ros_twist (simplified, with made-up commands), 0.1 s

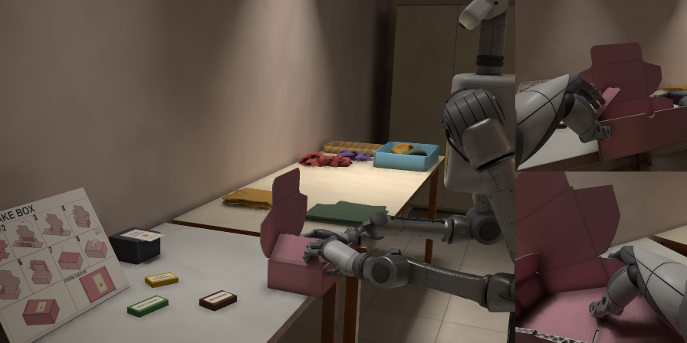R 519 -74 811, 29 84 -46, 94 -15 31, 74, tips 12 12 134, 24 104 135, 7 101 135, -12 97 131. L 410 137 874, 58 -54 -61, -76 -10 -64, 48, tips 13 -20 134, 25 -84 136, 6 -82 135, -11 -83 131. Base. Camera -40 1653 1429, 38 -90 -19, -92 -40 2

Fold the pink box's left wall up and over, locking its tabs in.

right_twist: {linear: {x: 0.000, y: 0.000, z: 0.000}, angular: {x: 0.00, y: 0.00, z: 0.00}}
right_gripper: {position: 0.085}
right_thumb: {thumb_x: 0.000, thumb_y: 0.000, thumb_z: 0.000}
right_index: {index_x: 0.000, index_y: 0.000, index_z: 0.000}
right_middle: {middle_x: 0.000, middle_y: 0.000, middle_z: 0.000}
right_ring: {ring_x: 0.000, ring_y: 0.000, ring_z: 0.000}
left_twist: {linear: {x: 0.010, y: -0.011, z: -0.002}, angular: {x: 0.03, y: -0.14, z: -0.04}}
left_gripper: {position: 0.051}
left_thumb: {thumb_x: 0.007, thumb_y: -0.023, thumb_z: 0.002}
left_index: {index_x: 0.002, index_y: 0.021, index_z: 0.000}
left_middle: {middle_x: 0.000, middle_y: 0.020, middle_z: 0.001}
left_ring: {ring_x: 0.000, ring_y: 0.021, ring_z: -0.002}
cmd_vel: {linear: {x: 0.000, y: 0.000}, angular: {z: 0.00}}
